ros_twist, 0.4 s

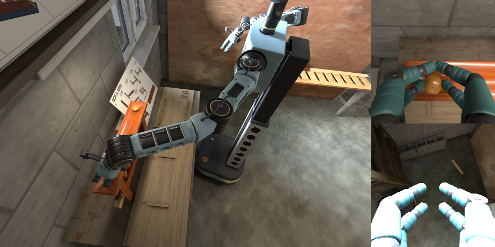R 270 -438 1022, 45 0 -89, 0 -100 0, 19, tips 18 -18 131, 19 18 131, -19 17 131, -19 -17 131. L 439 763 1121, 48 13 -87, 27 -96 0, 0, tips 18 9 127, 19 -2 124, -19 -20 131, -19 21 130. Base. Camera 111 890 1742, 18 -58 -80, -93 -37 5

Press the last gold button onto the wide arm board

right_twist: {linear: {x: 0.000, y: 0.000, z: 0.000}, angular: {x: 0.00, y: 0.00, z: 0.00}}
right_gripper: {position: 0.019}
right_thumb: {thumb_x: 0.000, thumb_y: 0.000, thumb_z: 0.000}
right_index: {index_x: 0.000, index_y: 0.000, index_z: 0.000}
right_middle: {middle_x: 0.000, middle_y: 0.000, middle_z: 0.000}
right_ring: {ring_x: 0.000, ring_y: 0.000, ring_z: 0.000}
left_twist: {linear: {x: 0.004, y: 0.000, z: -0.022}, angular: {x: 0.00, y: 0.00, z: 0.00}}
left_gripper: {position: 0.000}
left_thumb: {thumb_x: 0.000, thumb_y: 0.000, thumb_z: 0.000}
left_index: {index_x: 0.000, index_y: 0.000, index_z: 0.000}
left_middle: {middle_x: 0.000, middle_y: 0.000, middle_z: 0.000}
left_ring: {ring_x: 0.000, ring_y: 0.000, ring_z: 0.000}
cmd_vel: {linear: {x: 0.000, y: 0.000}, angular: {z: 0.000}}
